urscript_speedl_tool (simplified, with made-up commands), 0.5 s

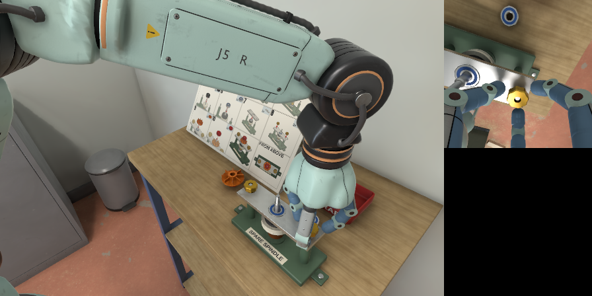R 115 370 267, -1 100 0, 47 1 -88, 37, tips 0 -26 146, 23 13 147, -23 13 147. Base. Camera 486, -5 59 80, 100 9 0

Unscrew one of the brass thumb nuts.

speedl(in_tool([0.000, 0.000, 0.000, 0.00, 0.00, 2.22]), a=5)
rq_move(189)
set_thumb([0.000, 0.000, 0.000])
set_index([0.000, 0.000, 0.000])
set_middle([0.000, 0.000, 0.000])
set_base([0.000, 0.000, 0.000])
